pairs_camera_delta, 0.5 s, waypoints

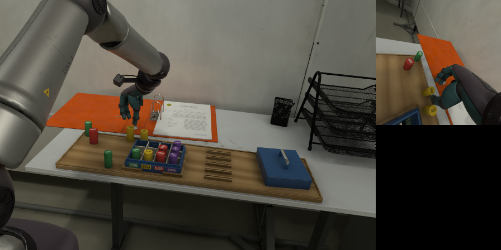R -189 -22 1013, -9 89 44, -63 -39 67, 35, tips 15 21 124, 24 71 125, 6 71 125, -10 40 66, -21 39 59. Base. Camera 538, 8 -89 -44

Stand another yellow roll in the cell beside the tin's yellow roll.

position x=-4 y=+31 z=+14 rotation rx=+0.2 ry=+0.0 rz=+0.1 grip=-1 thumb thumb_x=+0 thumb_y=-1 thumb_z=+0 index index_x=+0 index_y=+0 index_z=+0 middle middle_x=+0 middle_y=+0 middle_z=+0 little little_x=+0 little_y=+0 little_z=+0 | base forward=+0 left=+0 turn_left=+0.0
